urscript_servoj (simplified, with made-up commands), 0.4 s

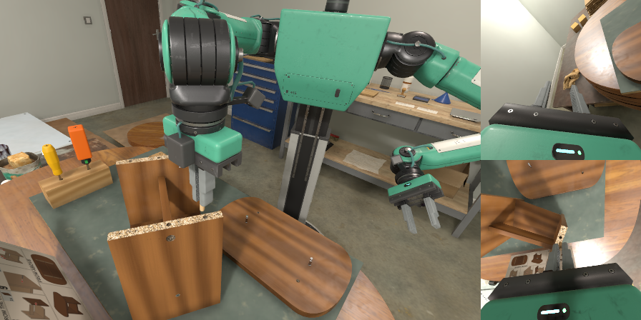R joints 98 6 -100 41 -78 90 -127, 787 -81 514, -1 0 -100, 32 95 0, 6. L joints 34 72 -84 134 -34 -76 -128, 482 343 352, 94 17 -29, -13 -61 -78, 40. Torso joints 812. Base. Camera 1054 76 772, -80 -29 -53, -38 92 6
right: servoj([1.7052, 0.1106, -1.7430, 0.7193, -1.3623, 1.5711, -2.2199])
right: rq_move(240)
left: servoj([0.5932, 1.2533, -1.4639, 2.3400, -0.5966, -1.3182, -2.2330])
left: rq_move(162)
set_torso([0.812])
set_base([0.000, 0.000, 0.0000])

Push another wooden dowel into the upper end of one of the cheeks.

right: servoj([1.6946, 0.1285, -1.7422, 0.7667, -1.3628, 1.5573, -2.2001])
right: rq_move(255)
set_base([0.000, 0.000, 0.0005])
